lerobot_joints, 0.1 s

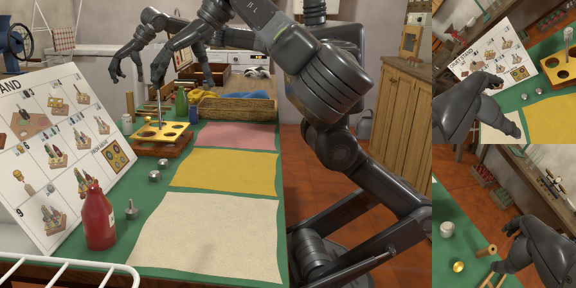R joints 104 37 -82 82 71 -72 37, 645 -169 162, -1 0 -100, 98 18 -1, 68, tips 15 5 125, 22 90 127, 4 87 126, -12 61 114, -26 70 108. L joints 99 72 -53 127 83 -98 51, 415 295 237, 0 0 -100, -100 0 0, 96, tips 15 12 123, 21 -106 124, 4 -106 125, -13 -107 122, -28 -104 102. Torso joints 193. Base. Camera 365 1066 385, -2 -93 -36, -100 3 0
{"right_j1.pos": 103.9, "right_j2.pos": 36.7, "right_j3.pos": -81.6, "right_j4.pos": 82.2, "right_j5.pos": 71.3, "right_j6.pos": -72.2, "right_j7.pos": 37.2, "right_grip.pos": 71, "right_thumb_x.pos": 14.9, "right_thumb_y.pos": 5.5, "right_thumb_z.pos": 125.2, "right_index_x.pos": 21.8, "right_index_y.pos": 90.5, "right_index_z.pos": 127.2, "right_middle_x.pos": 4.1, "right_middle_y.pos": 86.6, "right_middle_z.pos": 126.4, "right_ring_x.pos": -11.6, "right_ring_y.pos": 60.8, "right_ring_z.pos": 113.5, "right_little_x.pos": -25.9, "right_little_y.pos": 69.9, "right_little_z.pos": 107.8, "left_j1.pos": 99.2, "left_j2.pos": 72.0, "left_j3.pos": -53.1, "left_j4.pos": 126.9, "left_j5.pos": 82.7, "left_j6.pos": -97.8, "left_j7.pos": 51.0, "left_grip.pos": 100, "left_thumb_x.pos": 15.1, "left_thumb_y.pos": 12.0, "left_thumb_z.pos": 123.1, "left_index_x.pos": 21.1, "left_index_y.pos": -105.7, "left_index_z.pos": 124.2, "left_middle_x.pos": 4.0, "left_middle_y.pos": -106.2, "left_middle_z.pos": 125.3, "left_ring_x.pos": -12.5, "left_ring_y.pos": -106.9, "left_ring_z.pos": 121.5, "left_little_x.pos": -28.1, "left_little_y.pos": -104.4, "left_little_z.pos": 102.2, "t1.pos": 193.0, "forward.pos": 0.0, "left.pos": 0.0, "turn_left.pos": 0.0}

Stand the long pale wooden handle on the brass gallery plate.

{"right_j1.pos": 103.9, "right_j2.pos": 36.7, "right_j3.pos": -81.6, "right_j4.pos": 82.2, "right_j5.pos": 71.2, "right_j6.pos": -72.1, "right_j7.pos": 37.2, "right_grip.pos": 99, "right_thumb_x.pos": 14.9, "right_thumb_y.pos": -12.5, "right_thumb_z.pos": 123.3, "right_index_x.pos": 23.3, "right_index_y.pos": 105.0, "right_index_z.pos": 124.6, "right_middle_x.pos": 6.1, "right_middle_y.pos": 106.6, "right_middle_z.pos": 125.4, "right_ring_x.pos": -9.6, "right_ring_y.pos": 39.8, "right_ring_z.pos": 68.5, "right_little_x.pos": -20.9, "right_little_y.pos": 38.9, "right_little_z.pos": 65.8, "left_j1.pos": 99.2, "left_j2.pos": 72.0, "left_j3.pos": -53.1, "left_j4.pos": 126.9, "left_j5.pos": 82.7, "left_j6.pos": -97.8, "left_j7.pos": 51.0, "left_grip.pos": 100, "left_thumb_x.pos": 15.1, "left_thumb_y.pos": 12.0, "left_thumb_z.pos": 123.1, "left_index_x.pos": 21.1, "left_index_y.pos": -105.7, "left_index_z.pos": 124.2, "left_middle_x.pos": 4.0, "left_middle_y.pos": -106.2, "left_middle_z.pos": 125.3, "left_ring_x.pos": -12.5, "left_ring_y.pos": -106.9, "left_ring_z.pos": 121.5, "left_little_x.pos": -28.1, "left_little_y.pos": -104.4, "left_little_z.pos": 102.2, "t1.pos": 193.0, "forward.pos": 0.0, "left.pos": 0.0, "turn_left.pos": 0.0}
